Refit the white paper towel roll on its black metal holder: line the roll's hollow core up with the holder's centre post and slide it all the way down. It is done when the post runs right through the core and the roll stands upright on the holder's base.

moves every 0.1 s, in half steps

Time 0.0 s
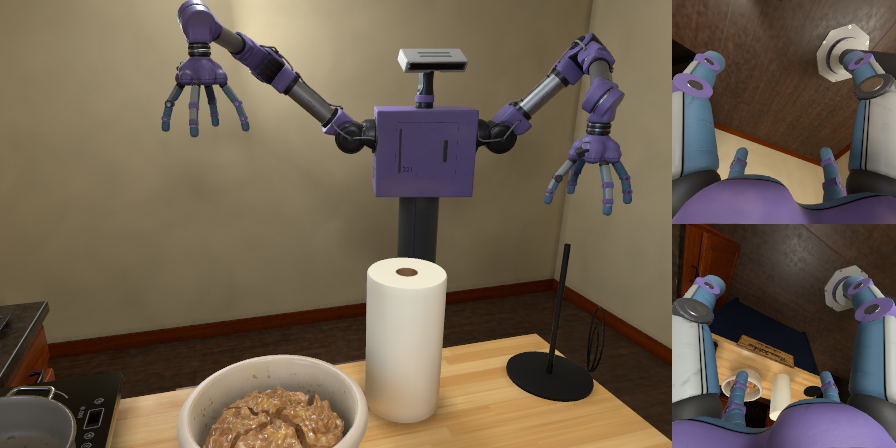C518 R409541597500600500600500499195t500390679i609500679m500609679r391500679 L676592592500600500400500501195t500610679i610500679m500390679r390500679

hold
Rt500498499i503500499m500503499r497500499
Rt500490494i510500495m500510495r490500495
Rt500479487i520500489m500520489r480500489
Rt500478483i524500485m500524485r476500485
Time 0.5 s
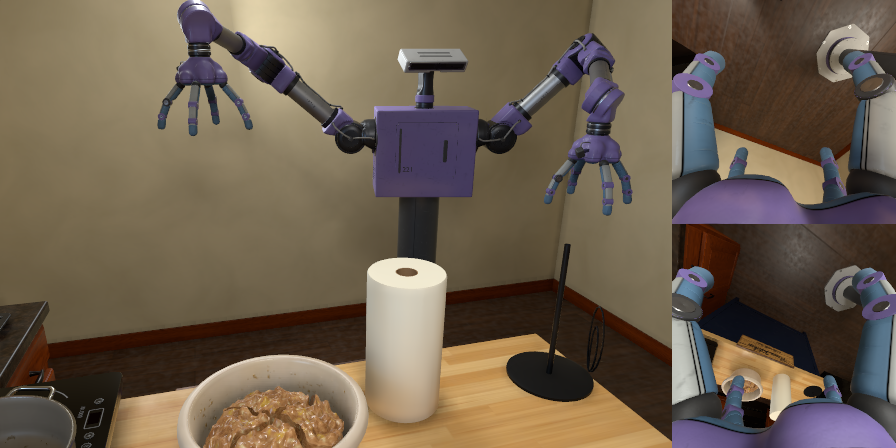C518 R409541597500600500600500499195t500375670i623500672m500623672r377500672 L676592592500600500400500501195t500610679i610500679m500390679r390500679

Rt500483486i519500487m500519487r481500487
Ri511500492m500511492r489500492
Rt500497497
hold
hold
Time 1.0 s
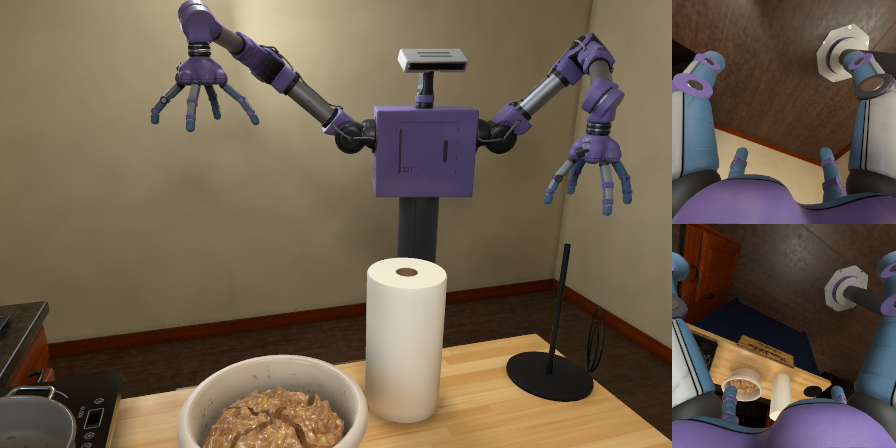C518 R409541597500600500600500499195t500363659i638500662m500638662r362500662 L676592592500600500400500501195t500610679i610500679m500390679r390500679

R504506497497498501500
R507514495492492498500
R517526488485486499500
R526538479479480498500
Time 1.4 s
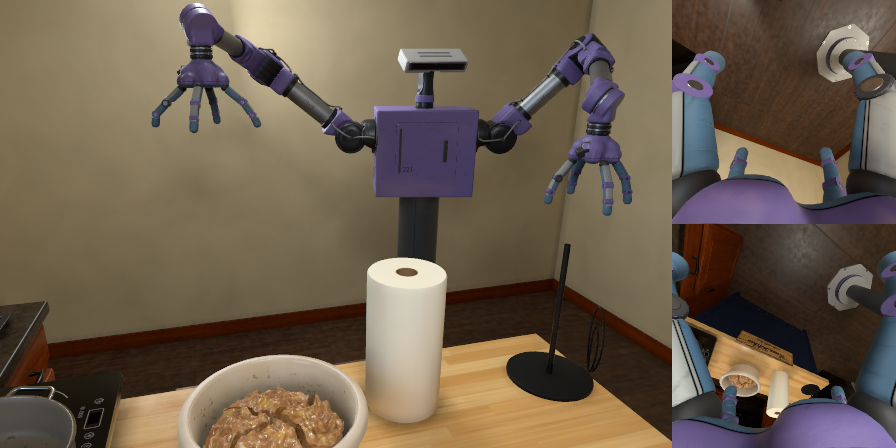C518 R411544595500600495600500504195t500363659i638500662m500638662r362500662 L676592592500600500400500501195t500610679i610500679m500390679r390500679

R535544470474476498500
R538546463470474498500
R544544457470474498500
R546542451470476498500
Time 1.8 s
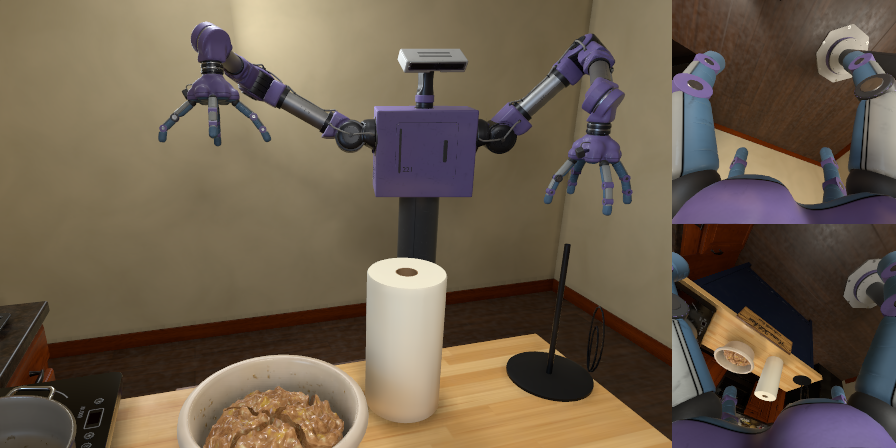C518 R419553587503597475597502522195t500363659i638500662m500638662r362500662 L676592592500600500400500501195t500610679i610500679m500390679r390500679

R552542445470476498500
R554542440469476500500
R559542435469478500500
R563540431469478500500
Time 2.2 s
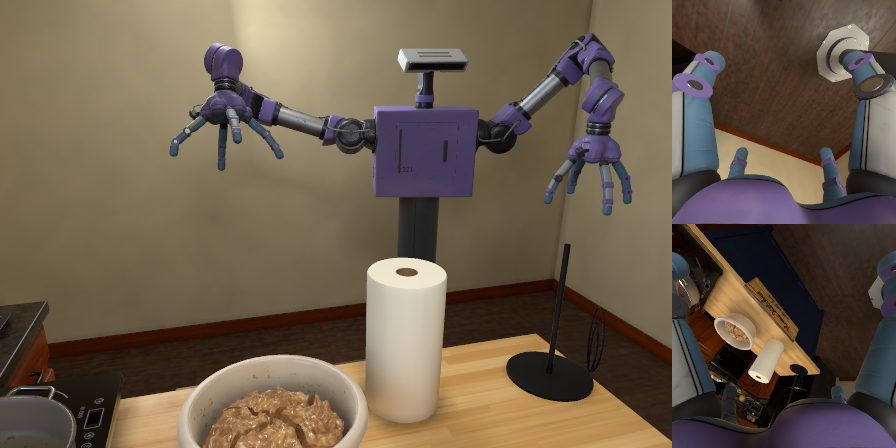C518 R430561575508590456592510537195t500363659i638500662m500638662r362500662 L676592592500600500400500501195t500610679i610500679m500390679r390500679

R565540427469478500500
R566538425470478501500
R568536424470478501500
R570536425470480501500
